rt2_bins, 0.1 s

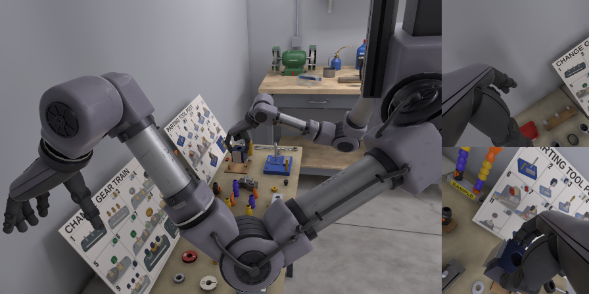R 520 -406 134, 0 -1 -100, 100 -7 0, 46, tips 15 16 125, 23 77 126, 5 77 126, -12 43 56, -28 40 51. L 592 425 437, 0 0 -100, -100 0 0, 96, tips 15 12 123, 26 -105 124, 5 -106 125, -16 -106 122, -40 -102 103. Base. Camera 209 754 759, 28 -85 -45, -96 -28 -8

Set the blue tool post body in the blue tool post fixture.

0 120 121 132 128 129 149 172 128 129 128 128 128 128 128 127 128 128 128 128 128 128 128 128 128 128 128 128 128 0 128 128 128 128 128 128 128 128 128 128 128 128 128 128 128 128 128 128
